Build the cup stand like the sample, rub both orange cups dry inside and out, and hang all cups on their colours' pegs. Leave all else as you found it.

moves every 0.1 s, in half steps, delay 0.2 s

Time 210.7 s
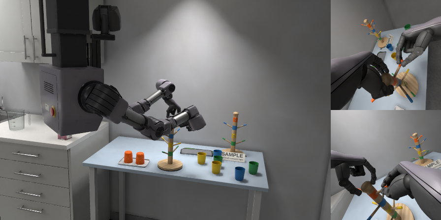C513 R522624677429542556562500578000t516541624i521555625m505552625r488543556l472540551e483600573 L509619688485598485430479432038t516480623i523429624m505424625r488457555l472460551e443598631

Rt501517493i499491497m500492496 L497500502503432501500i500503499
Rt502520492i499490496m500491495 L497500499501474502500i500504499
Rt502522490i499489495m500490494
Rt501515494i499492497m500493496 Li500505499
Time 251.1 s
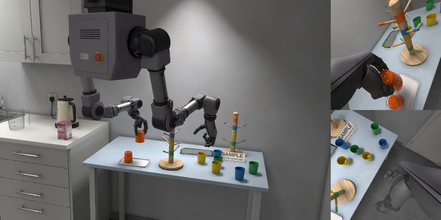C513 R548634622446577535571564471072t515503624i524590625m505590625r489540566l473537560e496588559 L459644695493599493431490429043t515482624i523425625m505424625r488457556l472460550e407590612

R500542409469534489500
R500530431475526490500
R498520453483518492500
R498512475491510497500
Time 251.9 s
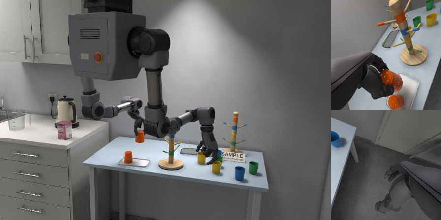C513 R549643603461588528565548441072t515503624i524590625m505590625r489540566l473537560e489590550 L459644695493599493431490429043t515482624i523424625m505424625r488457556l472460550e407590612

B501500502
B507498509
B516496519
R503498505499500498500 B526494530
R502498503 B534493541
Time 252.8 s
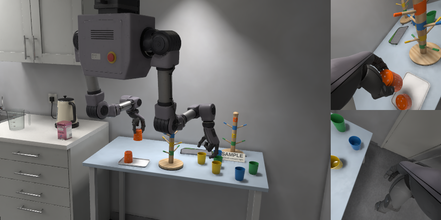C513 R554643629458588521573547450072t515503624i524590625m505590625r489540566l473537560e505590572 L453645708494599492441490420043t515482624i523424625m505424625r488457556l472460550e414590620

B564488577
B567488581
B568489582
B570489584
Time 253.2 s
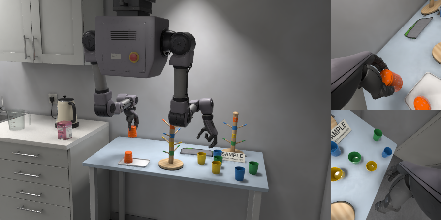C513 R557643672454588512582547467072t515503624i524590625m505590625r489540566l473537560e520590606 L441644727496599491459490409043t515482624i523424625m505424625r488457556l472460550e421590633

B570488584
B567488581
B565489578
B562489574
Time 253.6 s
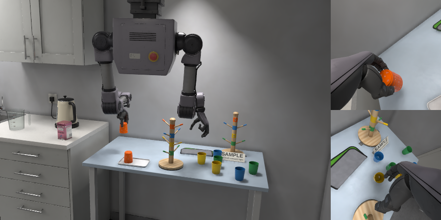C513 R548643719453588501587547487072t515503624i524590625m505590625r489540566l473537560e528590646 L422644745499600490482490402043t515482624i523424625m505424625r488457556l472460550e425590648

B557490568
B550490561
B543492553
B535493544
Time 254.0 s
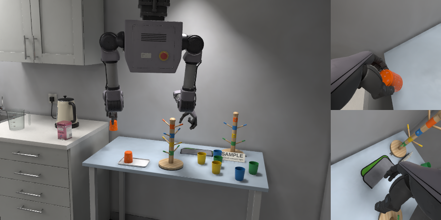C513 R531643757454588491588547506072t515503624i524590625m505590625r489540566l473537560e527590681 L402644757501599490503490401043t515482624i523424625m505424625r488457556l472460550e426590662

B528494534
B519495523
B510497512
hold
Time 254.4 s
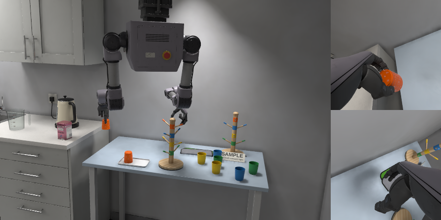C513 R518643776455588485587547516072t515503624i524590625m505590625r489540566l473537560e524590698 L390644761502599490515490402043t515482624i523424625m505424625r488457556l472460550e425590669

hold
hold
hold
Lt502471492
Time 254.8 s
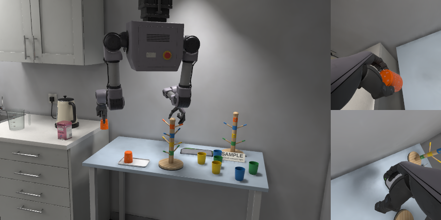C513 R517643778455588485587547517072t515503624i524590625m505590625r489540566l473537560e524590699 L389645761502599490516490402043t515482624i523424625m505424625r488457556l472460550e425590669

hold
hold
R518512488500508493500
R540526474499514484500
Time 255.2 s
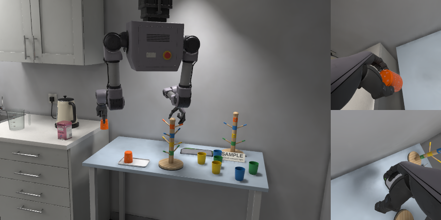C513 R517643778455588485586547517072t515503624i524590625m505590625r489540566l473537560e524590699 L389644761502599490516490402043t515482624i523424625m505424625r488457556l472460550e425590669

R558540460500520478500
R566544455500524474500
R576550448500526471500
R580550448504526469500
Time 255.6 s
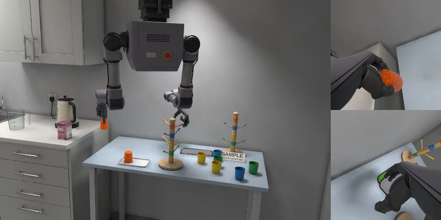C513 R528651771466594490594534505072t515503624i524590625m505590625r489540566l473537560e527591693 L389644761502599490516490402043t515482624i523424625m505424625r488457556l472460550e425590669

R584550445505524468500
R579548446505520468500
R568540451503516472500
R555532460504514476500
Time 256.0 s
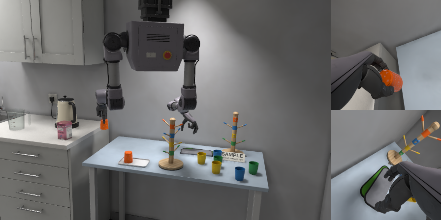C513 R545661761487599497599513490072t515503624i524590625m505590625r489540566l473537560e533591685 L389644761502599490516490402043t515482624i523424625m505424625r488457556l472460550e425590669

R537522473505510485500
R524514482503506491500
R513508491501502494500
hold
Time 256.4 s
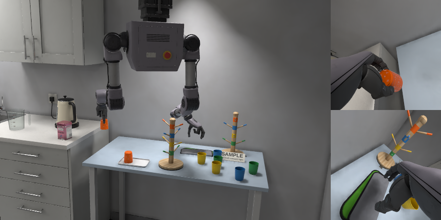C513 R555666754499600500598501482072t515503624i524590625m505590625r489540566l473537560e536591682 L389644761502599490516490402043t515482624i523424625m505424625r488457556l472460550e425590669

hold
R500500500
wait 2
R514518496
R527536490500498500500
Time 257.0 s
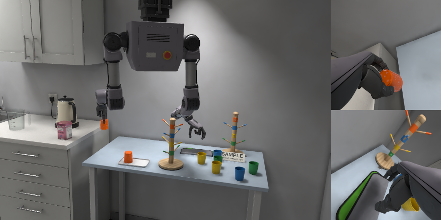C513 R555667754500600500598500482072t515503624i524590625m505590625r489540566l473537560e536591682 L389644761502599490516490402043t515482624i523424625m505424625r488457556l472460550e425590669

R539554487
R544564483500496500500
R542564484500496500500
R538562485
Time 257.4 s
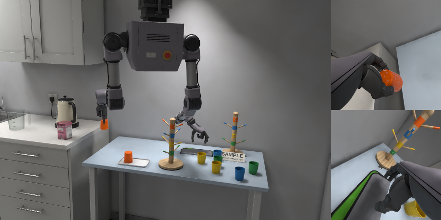C513 R563677751500600500599500484072t515503624i524590625m505590625r489540566l473537560e539591683 L389644761502599490516490402043t515482624i523424625m505424625r488457556l472460550e425590669

R525556491500498500500
R514546496
R506534498
R502520499
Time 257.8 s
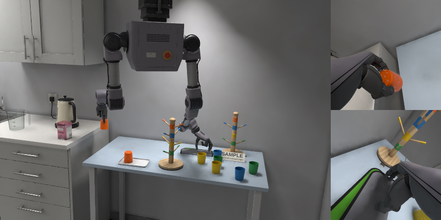C513 R568689749500600500599500485072t515503624i524590625m505590625r489540566l473537560e540591689 L389644761502599490516490402043t515482624i523424625m505424625r488457556l472460550e425590669

R500510500
hold
hold
hold
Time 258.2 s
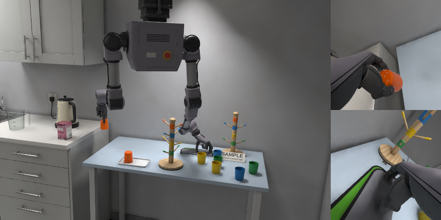C513 R569692749500600500599500485072t515503624i524590625m505590625r489540566l473537560e539591691 L389644761502599490516490402043t515482624i523424625m505424625r488457556l472460550e425590669

hold
R500502500
hold
hold
Rt500500501
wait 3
Rt500502500i500497500m500498500
Rt500510500i500494501m500494500r500500498l500500498
Rt501518499i499490500m500491499r500500497
Rt501519499i499490500m500490499l500500497
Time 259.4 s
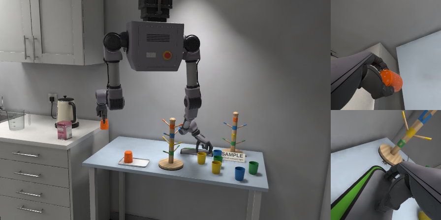C513 R569692749500600500599500485070t515504625i524589625m505590625r489540566l473537560e539591691 L389644761502599490516490402043t515482624i523424625m505424625r488457556l472460550e425590669

Rt501517498i499489499m500489499r500500497
R500502500t501516497i499487499m500487499r500500497l500500498
Rt501514496i499487498m500487498l500500498
Rt501512497i499488498m500489498r500500497l500500498
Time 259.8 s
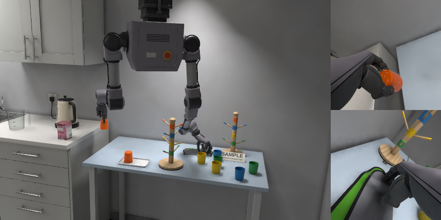C513 R569692749500600500599500485038t516524624i523577625m505577624r489540562l473537557e539591691 L389644761502599490516490402043t515482624i523424625m505424625r488457556l472460550e425590669

Rt500509498i499490499m500491499l500500498
R500502500t500507498i499493499m500493499r500501497l500501498
Rt500506498i499494499m500494499l500501498
Rt500507498i500494499m500494499r500501498l500501498
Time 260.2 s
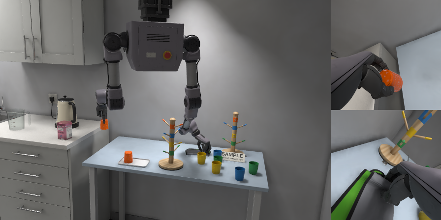C513 R569692749500600500599500485011t516537621i522563624m505564623r489540559l473537554e539591692 L389644761502599490516490402043t515482624i523424625m505424625r488457556l472460550e425590669

R498502501i499494499r500501498l500501498
Rt500508498i499494499m500495500
Rt501509497i499493498m500495499r500501499l500501499
Rm500494499r500501500l500501499
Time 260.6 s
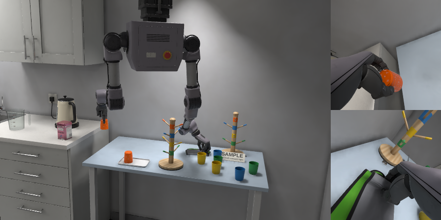C513 R569692749500600500599500485007t516538621i522561624m505560623r488542556l473539552e539591692 L389644761502599490516490402043t515482624i523424625m505424625r488457556l472460550e425590669

R499502498t501510497i499492498
hold
Rt501511497m500494498
Ri499491498m500493498
Rt501512496 Lt504471492
hold
Rt501513495i499491497m500493497
R499500498
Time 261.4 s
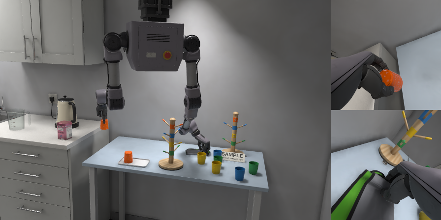C513 R569692749500600500599500485006t516538622i522559625m505558624r488543556l472540551e539591692 L389644761502599490516490402043t515482624i523424625m505424625r488457556l472460550e425590669

R497486499
R494470499i499491497m500493497
R493454500t501514495
R491442501
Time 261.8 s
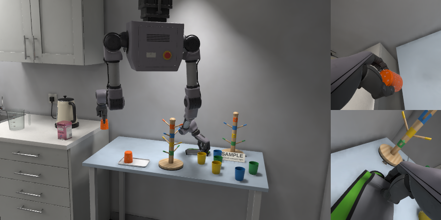C513 R568690749500600500599500485005t516538622i522559625m505558624r488543556l472540551e540591689 L389644761502599490516490402043t516482624i523424625m505424625r488457556l472460550e425590669

R487426502i499490497m500493497
R481416503
R473406503501498502500m500492497
R466398503t501515495
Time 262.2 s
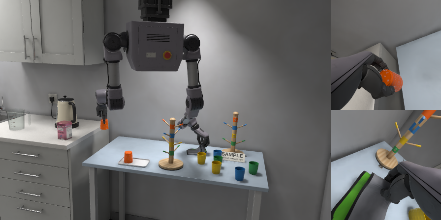C513 R566677749500600500599500485005t516538622i521559625m505557624r488543556l472540551e542590680 L389644761502599490516490402043t516482624i523424625m505424625r488457556l472460550e425590669

R464400500501490504500
R466412499498482508500
R470430494497470514500i499490496m500492496
R470446491496458517500t501516494
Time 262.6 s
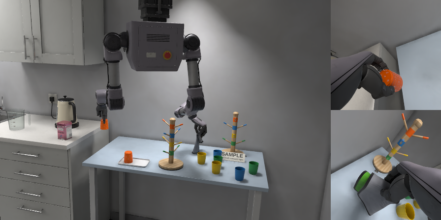C513 R559657750497600500599503490005t516538623i521558625m505557624r488543556l472540551e542589672 L389644761502599490516490402043t516482624i523424625m505424625r488457556l472460550e425590669

R469462489499450520500
R466470491499446520500
R462476493500442519500
R457478497504442517500 Lt502471492
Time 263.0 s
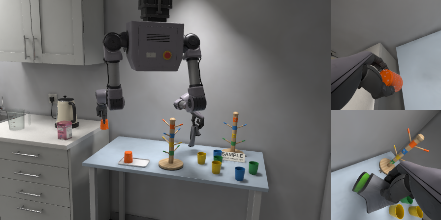C513 R552646748486599496597515520005t517538623i521558625m505556624r488543556l472540551e544586662 L389644761502599490516490402043t516482624i523424625m505424625r488457556l472460550e425590669

R456480498507442515500
R455482501509442513500
R454482503512440511500 Li499514497
R456480505516442506500m500493497
